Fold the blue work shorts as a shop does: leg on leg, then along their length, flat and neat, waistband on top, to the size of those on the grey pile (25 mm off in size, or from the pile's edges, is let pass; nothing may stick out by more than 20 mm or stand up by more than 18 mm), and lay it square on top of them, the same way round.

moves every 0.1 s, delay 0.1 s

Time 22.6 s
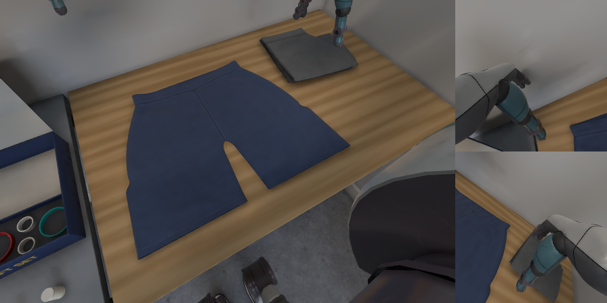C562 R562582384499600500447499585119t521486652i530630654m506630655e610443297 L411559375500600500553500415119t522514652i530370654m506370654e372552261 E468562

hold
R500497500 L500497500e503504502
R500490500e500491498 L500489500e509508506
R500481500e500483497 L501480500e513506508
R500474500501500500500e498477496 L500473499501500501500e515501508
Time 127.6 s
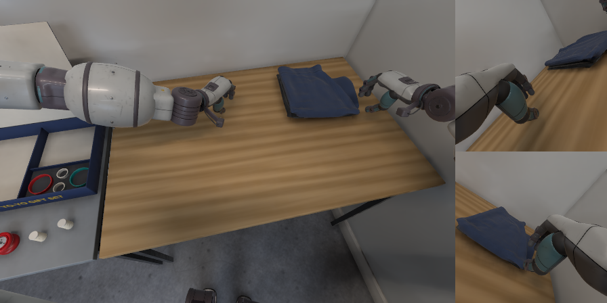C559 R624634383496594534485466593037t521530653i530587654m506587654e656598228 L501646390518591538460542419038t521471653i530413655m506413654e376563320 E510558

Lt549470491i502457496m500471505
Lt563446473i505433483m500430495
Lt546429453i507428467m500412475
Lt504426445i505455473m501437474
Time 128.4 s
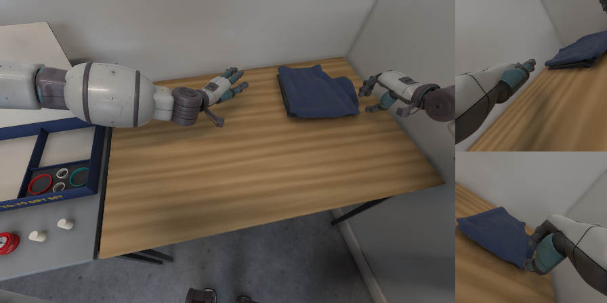C559 R624633383496594534485466593037t521530653i530587654m506587654e656598228 L501646390519591538460542419034t577374591i537326623m506315631e376563320 E510558

Rt519507500i501514501m500506502
Rt549529491i502538498m500528505
Rt562554473i505567483m500570495 Lt499499499
Rt546571453i506571468m500588475
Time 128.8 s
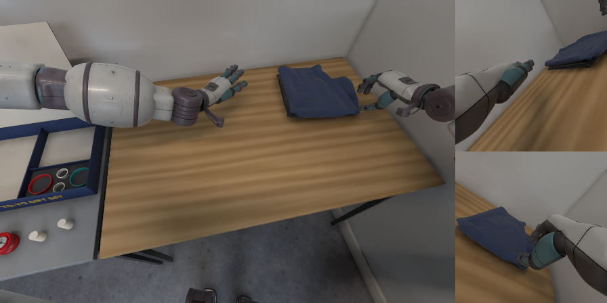C559 R624634383496594534485466593044t555544651i531613655m506604659e656598228 L501646390518591538460542419036t573373593i538323620m506310626e376563320 E510558

Rt504574445i505549470m501564474
Rt486551460i503523481
Rt485524481i501509491m500512488
Rt491507496m500509491
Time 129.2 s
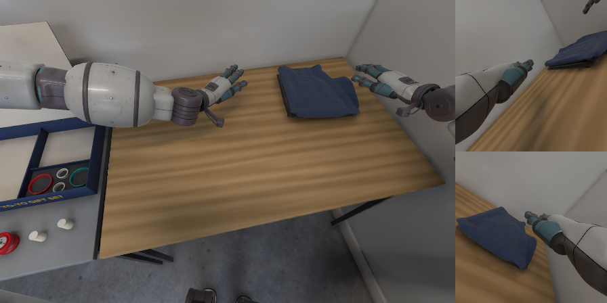C559 R624633383496594534485466593032t576627591i537675622m506683633e656598228 L501646390518591538460542419035t573372592i538323620m506310626e376563320 E510558

hold
R499500502 L503500502
R498500505t500500501 L508500504499499500500e508497507
R497501509499500500500 L512500506e513498510
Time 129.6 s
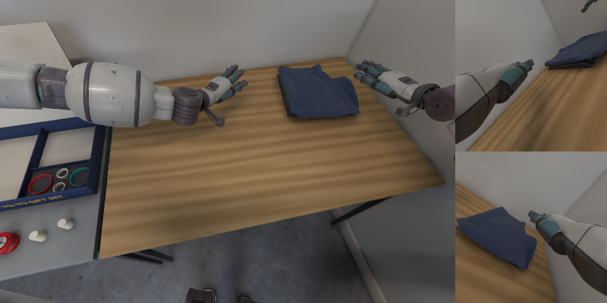C559 R624633384496594534485466593035t574628591i537677620m506690626e656599229 L503646390518591538460542418035t572372592i538323620m506310626e378563322 E510558

R497503511t501499500 L515501507498499501500e516498512
R496505512499500500500t498501500 L518502509498498501500e519500513
R494505514499499500500 L521501511498498501500e523500515
R493506517499499500500 L524502512498498501500e526500516
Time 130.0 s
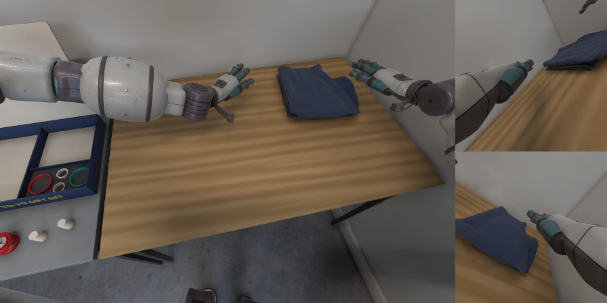C559 R622635389496594532485467593036t575627592i537677620m506690626e653601235 L510646394517592535462539416035t572372592i538323620m506310626e386563327 E510558

R492509518498499500500t499500500 L527504513498498501500e530501517
R490510521t501499500 L531504515498498501500e534503518
R490512522499500500500t499500500 L533505516498497501500e536503517
R489515523499500500500 L534507517498497501500e539504517
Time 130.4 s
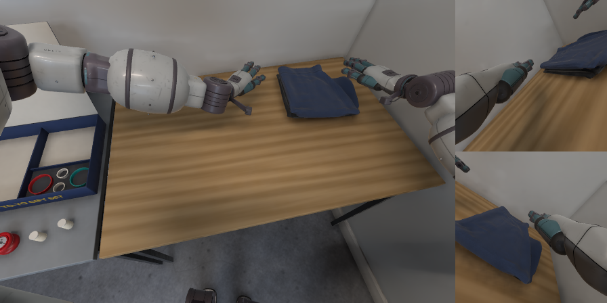C559 R618639397496595530484470594036t574627592i537677620m506690626e648604244 L521648399514594533464535414035t572372592i538323620m506310626e399563334 E510558

R488514524499499500500 L535505517498497501500e540503516
R487516523498499500500 L535507517497498501500e541505514
R488516523 L535507517498498501500e541505512
R489514522499500500500 L534507516498497501500e540504510
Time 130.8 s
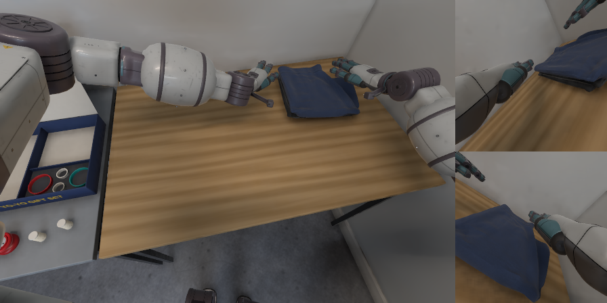C559 R613644405495596528483472594036t573628592i537677620m506690626e643607252 L534650406512595529466532411035t572372592i538323620m506310626e411564339 E510558

R489517519499499500500 L532508514498497501500e539505508
R491513518499499500500 L529506513498498501500e535505506
R492513516 L526506512498498501500e532504505
R493512513499500499500 L522507509498498501500e528505504
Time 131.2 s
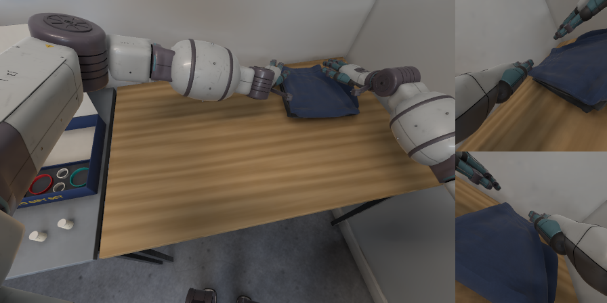C559 R609651414495596526482474595036t573628592i537677620m506690626e635609262 L548654412509596526469527409035t572372592i538323620m506310626e431566343 E510558

R494510511499500499500 L519505508499498500500e525504502
R496506509499500500500 L516503506499498500500e520503501
R497505507 L513504505499498500500e518503501
R498507505499499500500 L510505503
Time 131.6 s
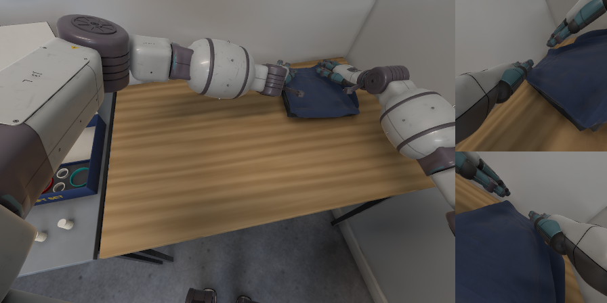C559 R607654418495597524482475595036t573628592i537677620m506690626e632609266 L554656415508597524471525408035t572372592i538323620m506310626e438567344 E510558

R499504505 L508502503500499500500
L504500502
R499501500
L500500500500500500500
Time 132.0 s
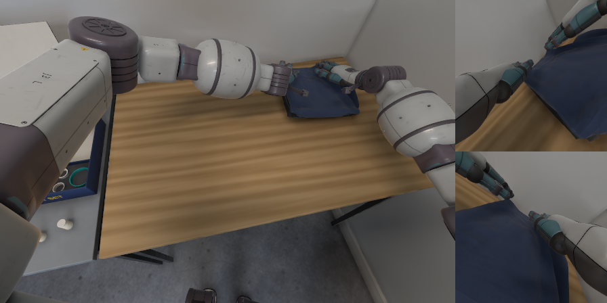C559 R607655419495597523481476595036t573628592i537677620m506690626e631609268 L557657415507597524473525407035t572372592i538323620m506310626e442568344 E510558

hold
L500500500
R500501500
R500504500 L500504500
R500508500 L500508500
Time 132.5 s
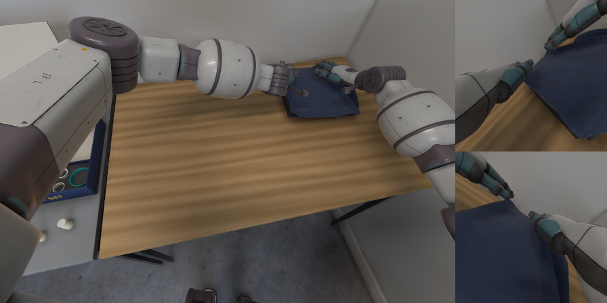C559 R607655419495597524481476595036t573628592i537677620m506690626e630610268 L557657415507597524473525407035t572372592i538323620m506310626e442568344 E510558

R500512500 L500512500
R500513500 L500512500
R500514499 L500513500
R500513499 L500514499e504505499
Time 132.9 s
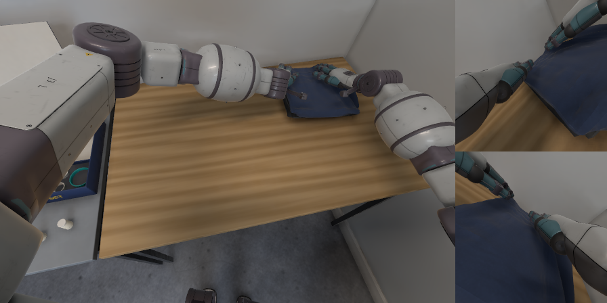C559 R607660419495597524481476595036t573628592i537677620m506690626e629611268 L557661415507597523473524407035t572372592i538323620m506310626e443572343 E510558

R500512500 L500513500e505504499
R500511500 L500511501
R500510500 L500509500
R500510500m500499500 L500509500
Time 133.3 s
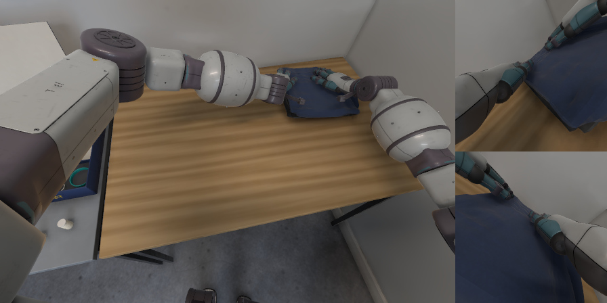C559 R607665419495597524481476595036t573628592i537677620m506690625e628613268 L557666415507597524473525407035t572372592i538323620m506310626e445574342 E510558

R500508500 L500508500
R500507500 L499507500
R501506500i501500500 L500505500
R501506500m500498503 L500504501
